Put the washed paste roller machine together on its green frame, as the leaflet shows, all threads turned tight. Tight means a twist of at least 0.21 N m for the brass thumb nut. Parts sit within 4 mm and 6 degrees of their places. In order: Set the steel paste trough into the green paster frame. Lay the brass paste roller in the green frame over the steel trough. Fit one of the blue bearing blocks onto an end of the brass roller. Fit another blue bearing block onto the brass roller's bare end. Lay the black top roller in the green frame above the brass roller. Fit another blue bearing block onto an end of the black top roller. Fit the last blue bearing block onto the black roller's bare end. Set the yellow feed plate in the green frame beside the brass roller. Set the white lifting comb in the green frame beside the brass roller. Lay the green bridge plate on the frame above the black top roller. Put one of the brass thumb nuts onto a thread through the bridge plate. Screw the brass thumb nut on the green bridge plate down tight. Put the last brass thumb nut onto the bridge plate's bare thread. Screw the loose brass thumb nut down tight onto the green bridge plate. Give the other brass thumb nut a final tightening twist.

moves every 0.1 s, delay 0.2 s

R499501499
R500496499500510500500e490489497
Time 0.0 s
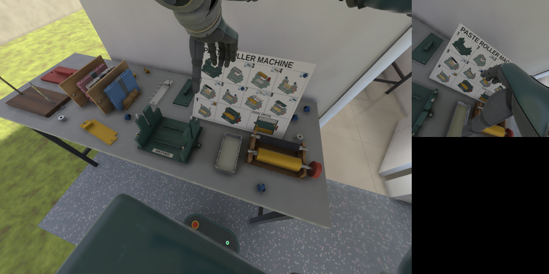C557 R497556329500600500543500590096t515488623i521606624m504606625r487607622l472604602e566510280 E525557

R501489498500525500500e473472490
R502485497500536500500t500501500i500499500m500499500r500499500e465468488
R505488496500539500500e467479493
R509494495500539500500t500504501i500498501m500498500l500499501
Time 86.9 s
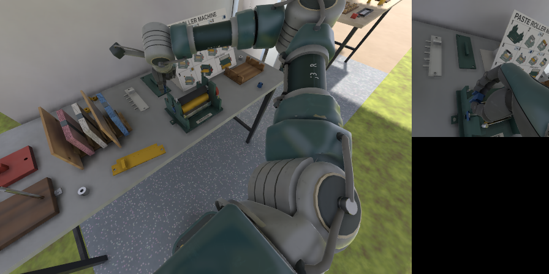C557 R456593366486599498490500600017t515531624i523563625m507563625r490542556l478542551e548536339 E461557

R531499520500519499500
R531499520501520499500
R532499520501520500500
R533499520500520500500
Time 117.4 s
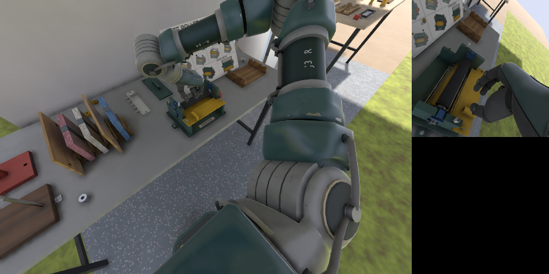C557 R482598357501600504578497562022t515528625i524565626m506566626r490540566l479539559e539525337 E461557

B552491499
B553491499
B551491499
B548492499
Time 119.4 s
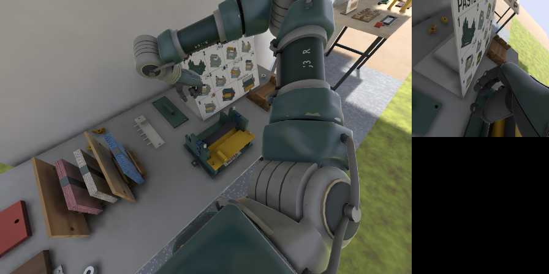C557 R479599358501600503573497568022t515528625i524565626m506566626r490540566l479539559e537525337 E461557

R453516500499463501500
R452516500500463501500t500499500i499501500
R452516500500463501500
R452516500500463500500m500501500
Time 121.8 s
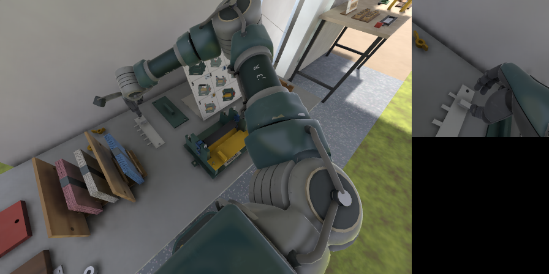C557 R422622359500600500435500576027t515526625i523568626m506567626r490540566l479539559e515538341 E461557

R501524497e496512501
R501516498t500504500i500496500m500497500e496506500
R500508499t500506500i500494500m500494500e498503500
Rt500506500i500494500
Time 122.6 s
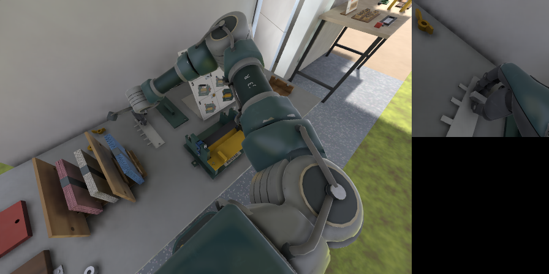C557 R422635358499600500435500576013t515532625i523560626m506560626r490540566l479539559e512547342 E461557

Ri500497498m500498498
Rt501510496i499494497m500495497r500500498l500500499
Rt502514495i498490497m499492497r500500497l500500497
R500499499t502514495r500500497
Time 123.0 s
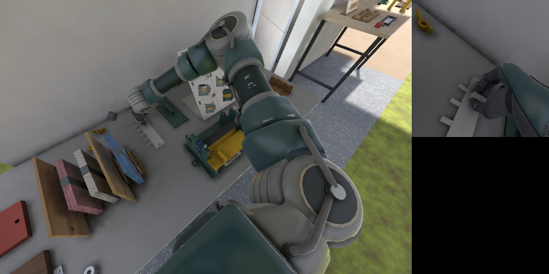C557 R422635358499600500435500576009t515534625i524558626m506558625r490540566l479539559e512547342 E461557

R500485499r500500497l501501498
R500469499i499492497m500494497r500500497l501501498
R501465499500502500500t502515495r500500497l501501498
R502471498500505500500
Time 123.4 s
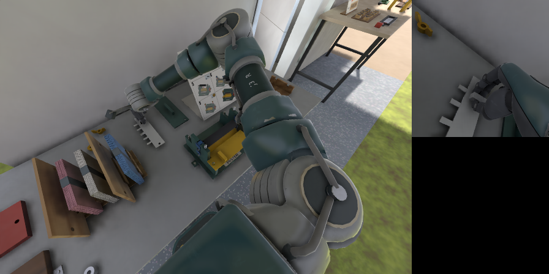C557 R423631358500600500435500576007t515534624i523557626m506557625r490540562l479540556e512546342 E461557

R504478497500514500500r500501497l500500498
R506482496500523499500
R509484495500528499500r500501497l500500498
R512483494500529500500e489485494
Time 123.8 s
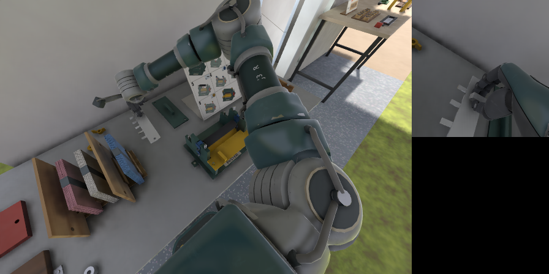C557 R424620358499600500447500585007t515534624i524556625m506557625r490541559l479541553e515539341 E461557

R517481492500529500500e492485494
R519480491500529499500r499501499l500501499
R522479490500529499500
R524479490500529499500
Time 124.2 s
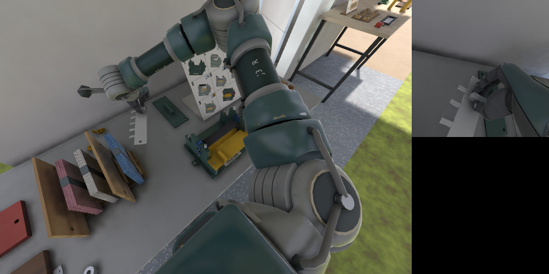C557 R430612356499600500486500599007t515534624i524556625m506557625r490541557l479541552e511533339 E461557

R525480490500529499500
R523482490499529499500
R520484490499529499500
R518486491500529500500
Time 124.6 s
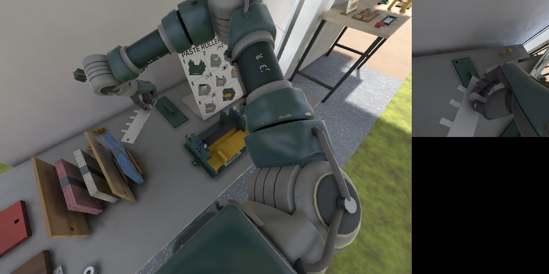C557 R439604352499600500523500597007t515534624i524556625m506557625r490542556l478542551e511528338 E461557

R518486492500529500500e496492496
R518487492500530499500
R518487492499529499500
R517487492499529500500e500490496
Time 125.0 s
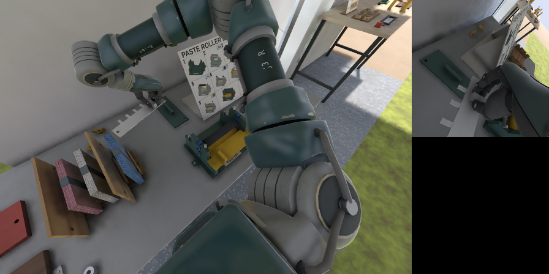C557 R448597349499600500566500576007t515534624i524556625m506557625r490542556l478542551e510525336 E461557

R518486493500529500500e501485494
R517486492500529499500e503488495
R518487492500529499500e507494498
R518487492500529500500e510496500
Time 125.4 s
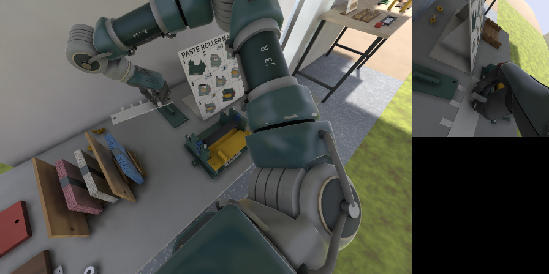C557 R456591346499600501591500541007t515534624i524556625m506557625r490542556l478542551e511521335 E461557

R518486492500529500500
R518486492499529500500
R518487492499529500500
R518487492500529500500
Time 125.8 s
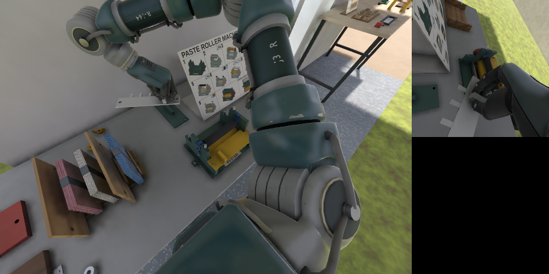C557 R463585343500600500600500500007t515534624i524556625m506557625r490542556l478542551e515519334 E461557

R517488492500529499500e519495499
R516488492500528500500e520495498
R515490493500528500500e522497499
R515493493500529500500
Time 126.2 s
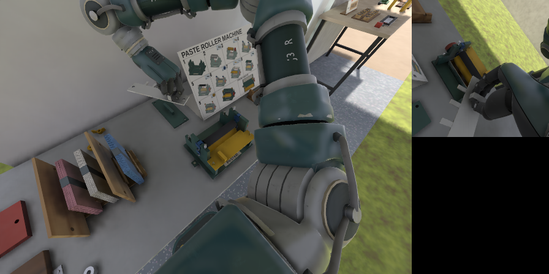C557 R471580340500600500591500459007t515534624i524556625m506557625r490542556l478542551e522518334 E461557

R514495493500529500500
R513497493500529500500
R512499494500529500500
R511501495500529500500
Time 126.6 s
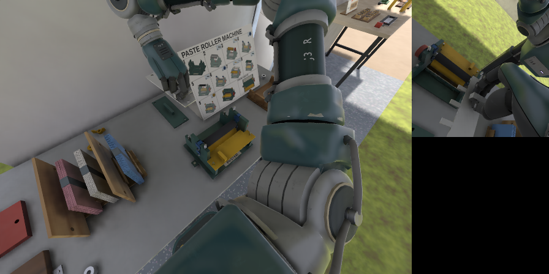C557 R477577338500600500566501425007t515534624i524556625m506557625r490542556l478542551e533517334 E461557

R510503495500529500500
R509505495500529500500t503515495i498492497r500501500e530515500
R508507495500529500500e532523501
R507509496500528500500e533528501
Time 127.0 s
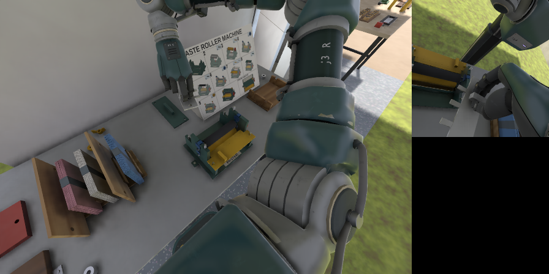C557 R482577336500600500529500404007t515534624i524556625m506557625r490542556l478542551e544519333 E461557

R506511496500529500500e532525498
R505513497500529500500e531525496
R504515497500529500500e530525494
R503517497500529500500e529523492
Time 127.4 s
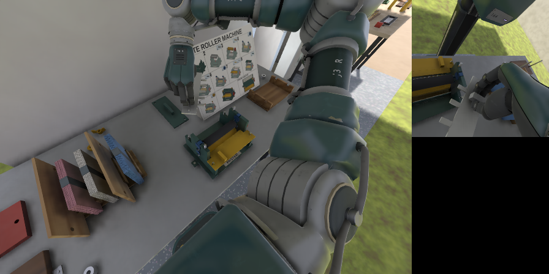C557 R484581335500600500487500401007t515534624i524556625m506557625r490543556l478542551e557529333 E461557

R502519497500529501500e527520490
R501521498500528501500e526521489
R500520498500524500500e523521490
R500516498500520500500e518516491
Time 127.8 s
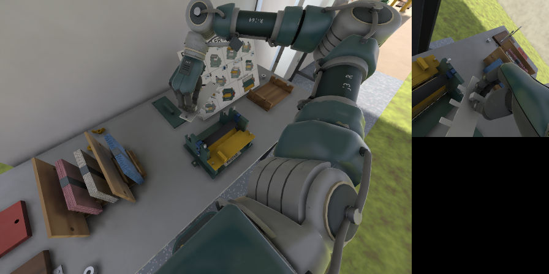C557 R485589334500600500447500415007t515534624i524556625m506557625r490543556l478542551e570539330 E461557

R500512499501515500500e514509492
R500509499501511500500
R499505499500506500500
hold
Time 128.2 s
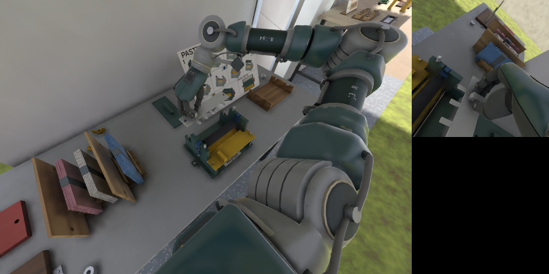C557 R485595334500600500426500432007t515534624i524556625m506557625r490543556l478542551e577545327 E461557

Rt503516495m500495498
hold
R500502498
R502508494500501499500
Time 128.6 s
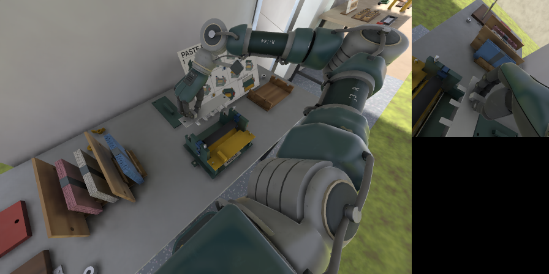C557 R485596334500600500424500435007t515534624i524556625m507557625r490543556l478542551e578546326 E461557

R503516491499501497500
R503526492
R502532495
R502528497
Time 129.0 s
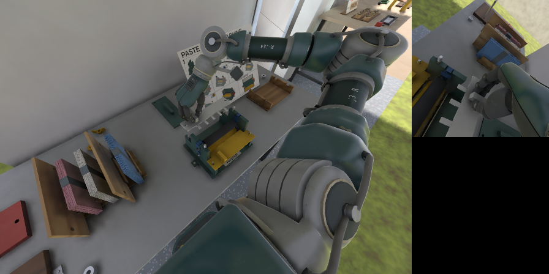C557 R486600332502600499423501436007t515535624i524556626m507557625r490543556l478542551e578547326 E461557

R501518498
R500508498
hold
hold
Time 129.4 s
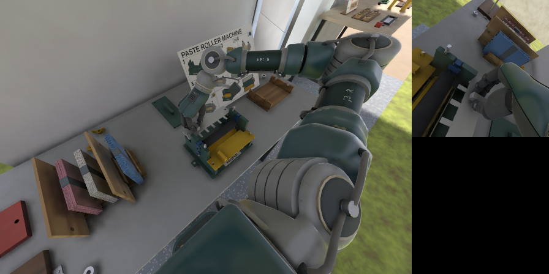C557 R487610332502600498423501436007t515535624i524556626m507557625r490543556l478542551e578549326 E461557

R500501499502501500500
R500502499502501501500
R499504499
R499506499501500500500
R499506499
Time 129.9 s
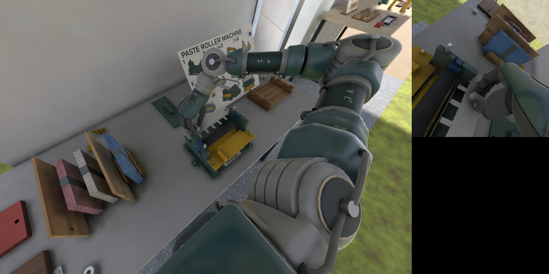C557 R487611332502600500423501436007t515535624i524556626m507557625r490543556l478542551e579550326 E461557

R500505499
R500505499
R500505499
R500508499
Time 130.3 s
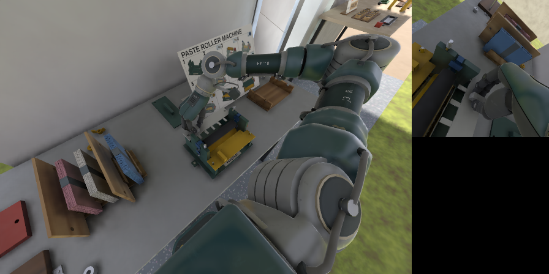C557 R487613332502600501423502436007t515535624i524556626m507557625r490543556l478542551e579550326 E461557

R500511499
R500508499
hold
hold
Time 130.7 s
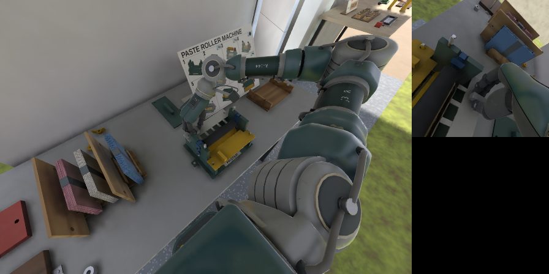C557 R487616332502600501423502436007t515535624i524556626m507557625r490543556l478542551e578550326 E461557

Rt501508498i499496499m500497499
Rt501500500i500500501m500499500
Rt500499500i500501500m500501500
Rt500499500i500502500m500502500
Rt500499499i500503499m500502499
Rt500498500i500503500m500503500
Rt500495500i500508500m500506500r500499502l500499503
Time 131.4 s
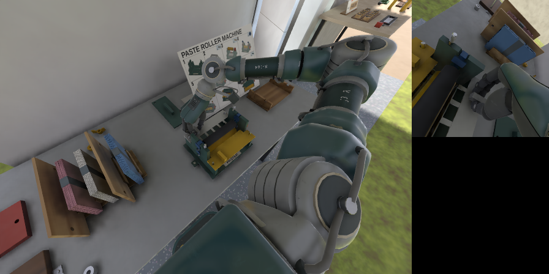C557 R487617332502600501423502436011t515532625i524558626m507559626r490543556l478542551e578550326 E461557

Rt500496500i500508500r500498506
Rt500498500i500508500m499504500r500499505l501498506
Rl500499503
R499498499r500500502l500500503
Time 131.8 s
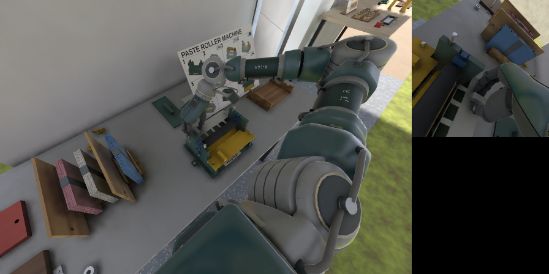C557 R487617332502600501423502436021t515528625i524564625m507564625r490541559l478541553e578550326 E461557

R499492499r500500502l500500502
R500481498500497500500i500498500r500500502
R500470498500490500500i500497500r500500502l501500501
R499462499500482500500i500498500l501500501
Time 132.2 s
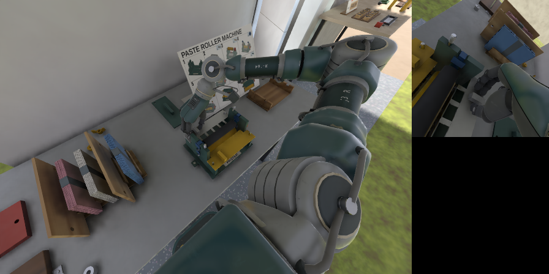C557 R487615332502600501423502436024t515528625i524569625m506566625r490541563l478540558e578550326 E461557

R499460500500474500500
R500460499500468500500t500499500m500501500r500499501l500499501
R499461499500467500500
R498463500500467499500i500501500
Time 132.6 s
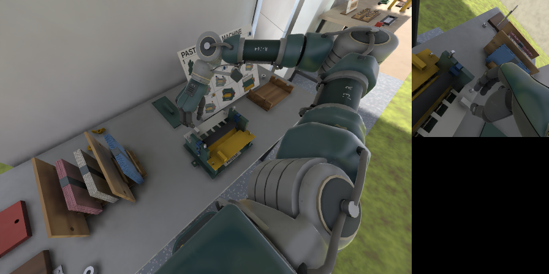C557 R487601332501600501440502420023t515528625i524566625m506566625r490541565l479540559e575546328 E461557

R498467501499467499500t500499500
R496473503499466499500m500501500
R494480506500467499500e465482510
R491487508500467500500t500499500e464485509
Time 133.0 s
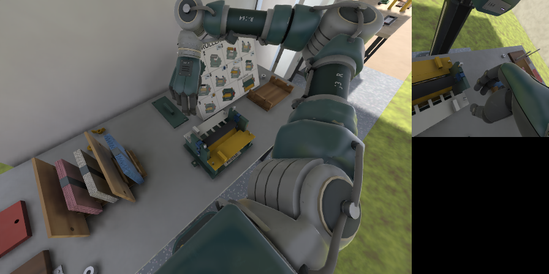C557 R487585332500600501485501401025t515527625i524567625m506567625r490540566l478539560e563539334 E461557

R490492511500467500500e465489508
R488499514500467499500e463491507
R485505517500467499500e462490505
R483511519501467500500i500501500m500501500e461484501
